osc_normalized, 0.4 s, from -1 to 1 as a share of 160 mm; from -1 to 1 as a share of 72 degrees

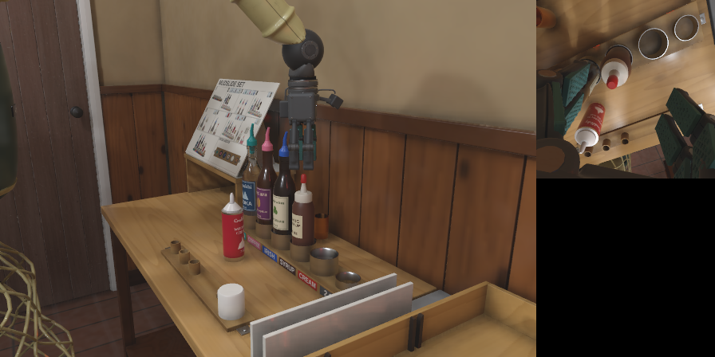R 797 -424 267, 1 -1 -100, -53 -85 0, 80. Camera 364 -1266 481, 37 89 -26, 92 -38 -1

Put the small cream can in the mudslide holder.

[-0.346, 0.051, -0.003, -0.001, 0.002, 0.409, -0.43]
